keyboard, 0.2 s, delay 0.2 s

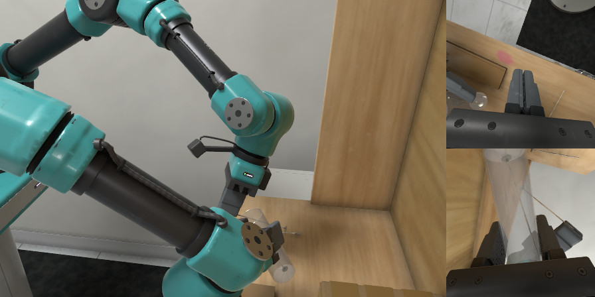R 67 468 528, 51 29 81, -82 45 35, 43. L 11 472 613, -35 91 -23, -4 23 97, 1. Camera 623, 0 49 87, 100 0 0

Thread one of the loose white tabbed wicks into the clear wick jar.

R> a2 f2 w2 x10 L> a7 r37 s9 k3 q2 j7 x1
